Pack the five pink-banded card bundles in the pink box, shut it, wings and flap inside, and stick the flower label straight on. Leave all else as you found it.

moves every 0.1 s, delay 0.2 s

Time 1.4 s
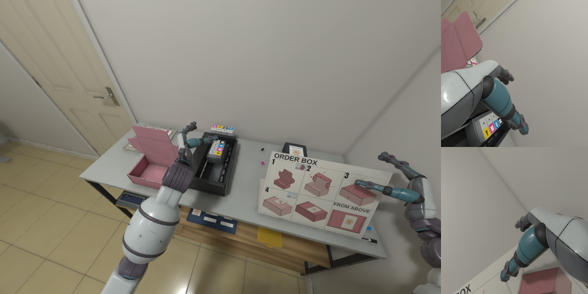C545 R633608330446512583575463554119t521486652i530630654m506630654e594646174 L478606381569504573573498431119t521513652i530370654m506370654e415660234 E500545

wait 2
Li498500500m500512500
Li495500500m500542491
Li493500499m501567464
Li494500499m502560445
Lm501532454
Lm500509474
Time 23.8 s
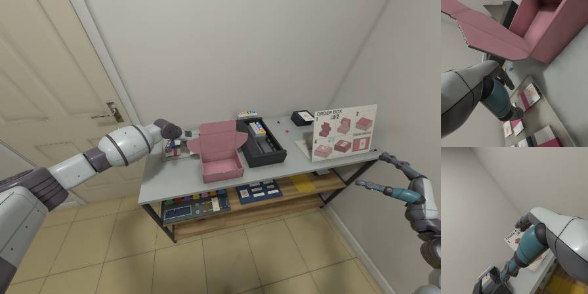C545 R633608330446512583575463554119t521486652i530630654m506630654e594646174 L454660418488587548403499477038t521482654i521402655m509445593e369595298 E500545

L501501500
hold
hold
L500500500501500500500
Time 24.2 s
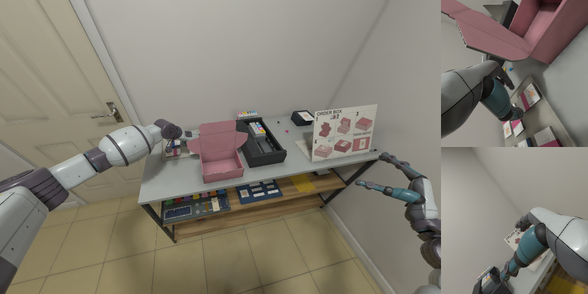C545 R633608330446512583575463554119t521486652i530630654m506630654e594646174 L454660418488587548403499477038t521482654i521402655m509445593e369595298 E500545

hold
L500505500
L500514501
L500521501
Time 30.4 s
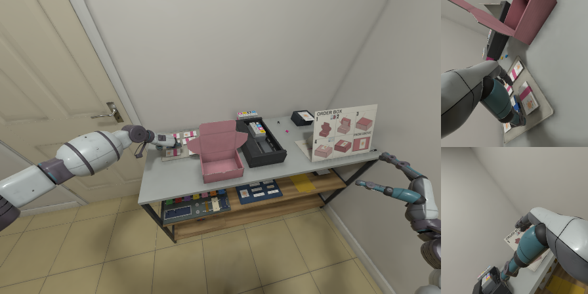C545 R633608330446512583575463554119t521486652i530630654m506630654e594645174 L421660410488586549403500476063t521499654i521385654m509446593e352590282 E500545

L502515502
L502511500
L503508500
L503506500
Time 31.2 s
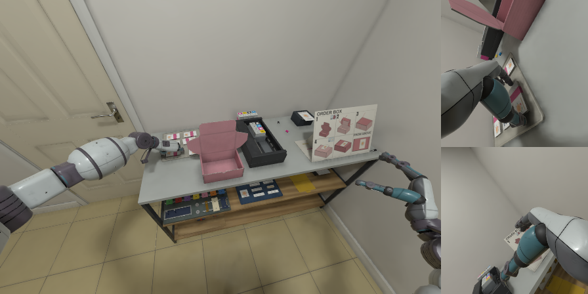C545 R633608330446512583575463554119t521486652i530630654m506630654e594646174 L423671411487586549403499476062t521499654i521386654m509446593e355594284 E500545

L500503501
Li502503501
L500502501t500496500i501503500
L500501501t500493500i501506500
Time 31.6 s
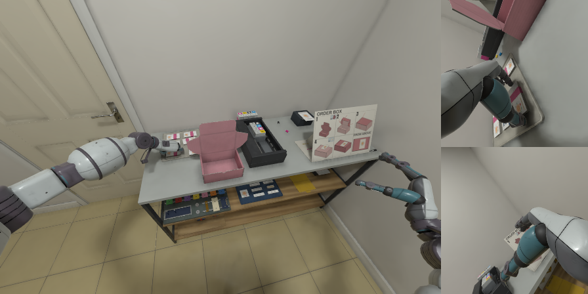C545 R633608330446512583575463554119t521486652i530630654m506630654e594646174 L423671411488587548403500476062t521499654i520387655m509446593e356594284 E500545

L499500501t500491500i501503500
Lt501501500i501499500
Lt500499500i501504500m500500499
Lt500498500i501507501m500500496
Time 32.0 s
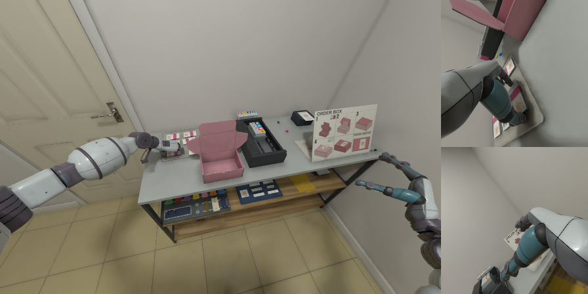C545 R633608330446512583575463554119t521486652i530630654m506630654e594645174 L423671411488587548403500476057t521494653i520388655m509446593e355594283 E500545

Lt500496501i501507501
Lt501495500i501507500m500500496
Li501506500m500500496
Lm500500496
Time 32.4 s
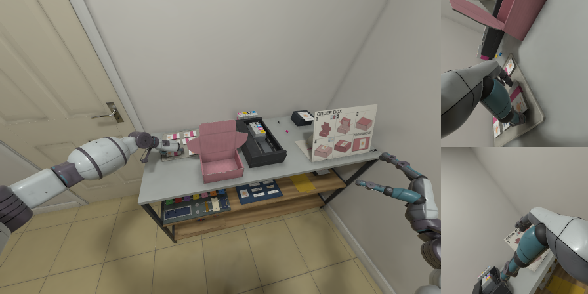C545 R633608330446512583575463554119t521486652i530630654m506630654e594645174 L423670411487587548403499476057t521495654i521389655m509446589e355594284 E500545

L500501500t500494500i501507501m500500496
L500499500m500500496
L500487499
L501474496t500494500m500499497
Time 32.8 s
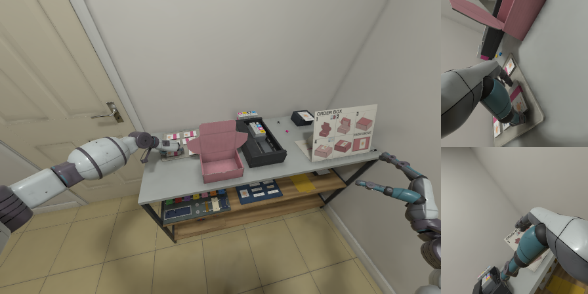C545 R633608330446512583575463554119t521486652i530630654m506630654e594645174 L423671411487587548403499476057t522495653i521389654m509446585e356594284 E500545

L504468483498500500500t500495500i500505500
L508471469496500499500t500496500i500505500
L509475461495500499500t500501500i500498499m500501512
L506486473e487487488
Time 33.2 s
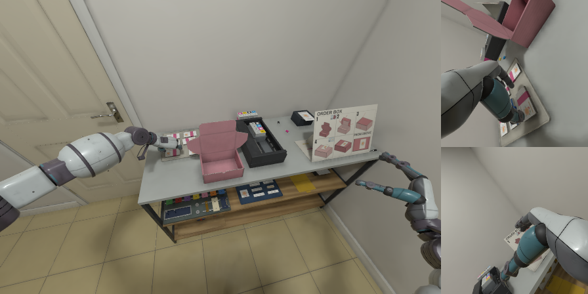C545 R633608330446512583575463554119t521486652i530630654m506630654e594645173 L424660405487588546403499476047t521488653i522396655m509445581e352590281 E500545

L502496490498501499500i500496500m500501509
Lm499499503
L500502501
hold
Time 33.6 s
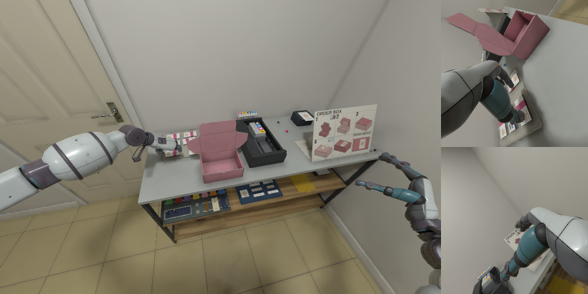C545 R633608330446512583575463554119t521486652i530630654m506630654e594646174 L427655397488589543403499476049t522489653i522394655m509446592e347585277 E500545

hold
L497503508501500500500t500504500i500497500
L494507517502500501500t500507500i500494500
L493509522503500501500t500508500i500492500
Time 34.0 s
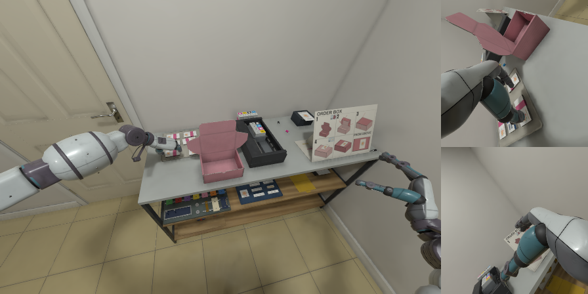C545 R633608330446512583575463554119t521486652i530630654m506630654e594645174 L426655397489589543403499477050t522490653i522394655m508446593e347585277 E500545

L492508522503500500500t500506500
L492508520503500500500
L493507518503500501500
L496504511
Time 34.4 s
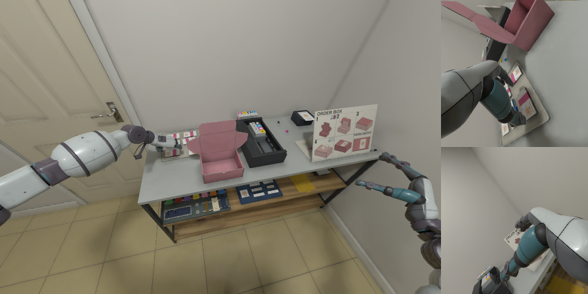C545 R633608330446512583575463554119t521486652i530630654m506630654e594645173 L423659406488588547403499477062t521498653i522386655m508446593e350588280 E500545

L499501504
hold
hold
L500511500
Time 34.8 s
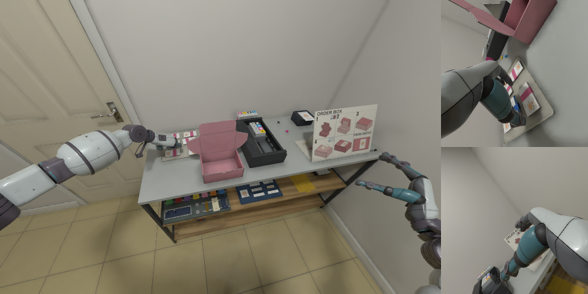C545 R633608330446512583575463554119t521486652i530630654m506630654e594645173 L422660410488587548403499477063t521499653i522386655m508446593e352590282 E500545

L501521501500499500500
L502523502
L501515503501499500500
L503510501
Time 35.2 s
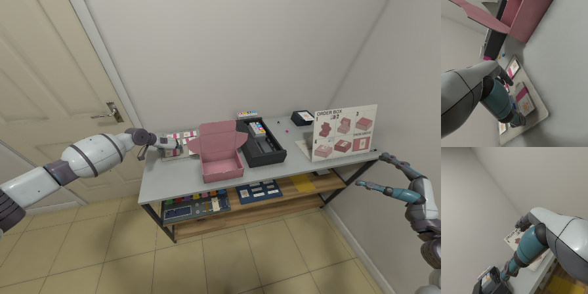C545 R633608330446512583575463554119t521486652i530630654m506630654e594645174 L422666410487587548403499476063t521499653i522386655m508446593e354592282 E500545

L503508499
L503506500
L502505501e502499503
L502504501
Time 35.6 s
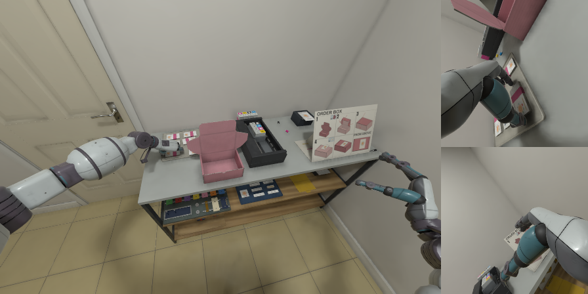C545 R633608330446512583575463554119t521486652i530630654m506630654e594645174 L423670411487586549403499475063t521499653i522386655m508446593e355594283 E500545

Li500499499
Lt501498500
Li500498499
Li501498500
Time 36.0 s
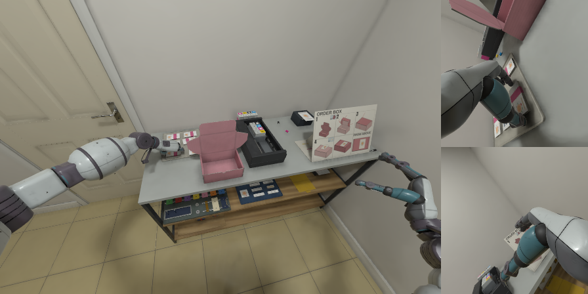C545 R633608330446512583575463554119t521486652i530630654m506630654e594646174 L424671412487586549403500475063t521500653i521387655m508446593e356594284 E500545

Lt500498500i501503500
L500501501t500495500i501507500
L500500501t500494500
Li500507501
Lt500497500
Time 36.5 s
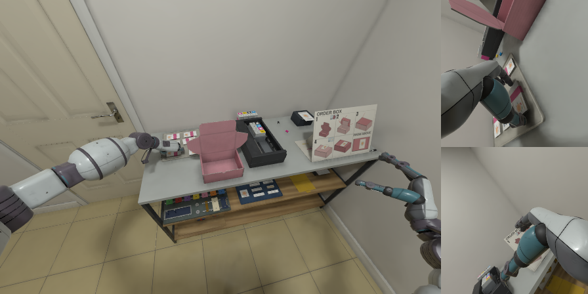C545 R633608330446512583575463554119t521486652i530630654m506630654e594646174 L424671411488586549403500475061t521498653i521388654m508446593e356594284 E500545

Lt500494501i501509501m501500497
L499500500m501501496
hold
Lm500500496
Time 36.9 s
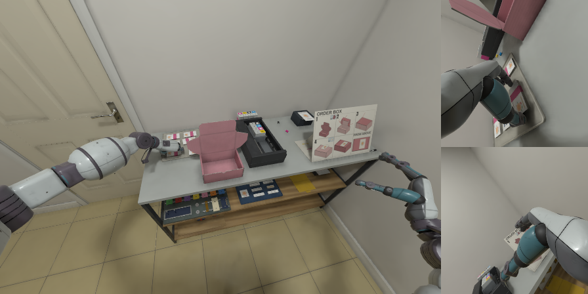C545 R633608330446512583575463554119t521486652i530630654m506630654e594646174 L424671411487586549403500475058t521496653i520390654m508445592e356594284 E500545

Lm500500496
Lm500500496
Lm500500496
hold
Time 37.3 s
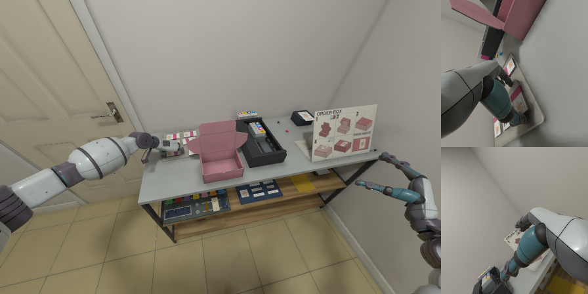C545 R633608330446512583575463554119t521486652i530630654m506630654e594646174 L424671411487586549403500475057t521496654i521390654m509446587e356594284 E500545

Lm500499497
hold
hold
L499501500500501499500
L499502500
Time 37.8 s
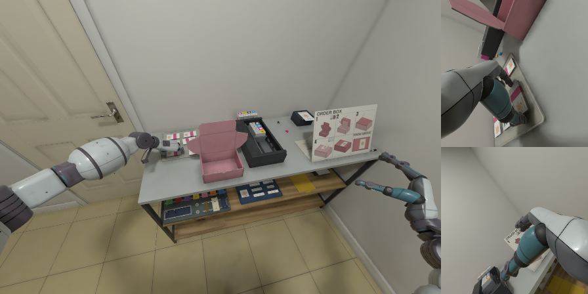C545 R633608330446512583575463554119t521486652i530630654m506630654e594646174 L424671411487586549403500475058t521496654i521390654m509445582e356594284 E500545

L500502500500501499500
L500501500
L500500500
L500498501
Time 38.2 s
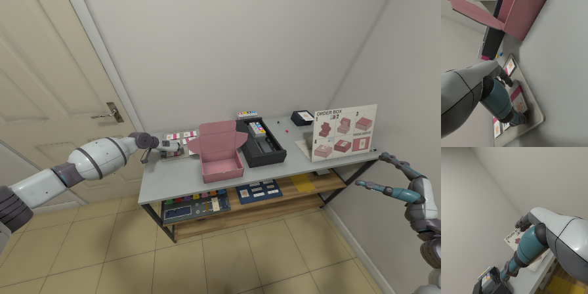C545 R633608330446512583575463554119t521486652i530630654m506630654e594646174 L423671411489586549403501476058t521496654i521391655m509445582e356594284 E500545

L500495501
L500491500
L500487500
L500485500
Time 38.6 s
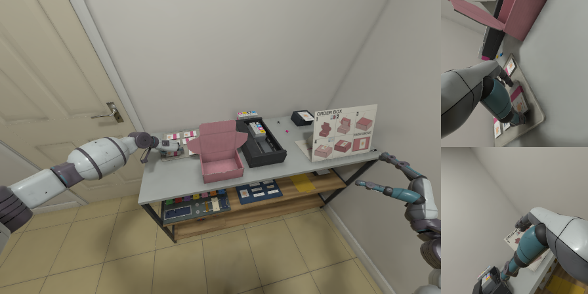C545 R633608330446512583575463554119t521486652i530630654m506630654e594646174 L423670411489587549403501476058t521496654i521391655m509445582e355594283 E500545

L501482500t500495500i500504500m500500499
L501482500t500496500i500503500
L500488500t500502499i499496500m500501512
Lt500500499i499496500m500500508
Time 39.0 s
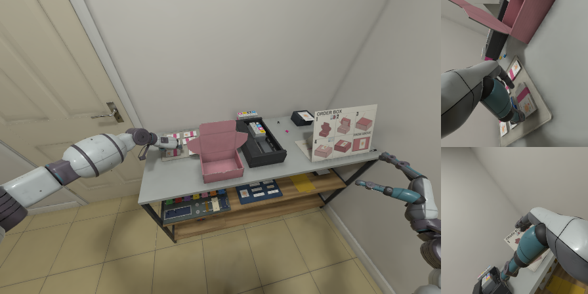C545 R633608330446512583575463554119t521486652i530630654m506630654e594646174 L424663411489586549403501477048t521490654i522398655m509445581e354592283 E500545

Lt500502500i500495500m500500508
Lt500501500m500499504
L499501499504500501500t500504500i500495500
L499502498510500503500t500507500i500492500
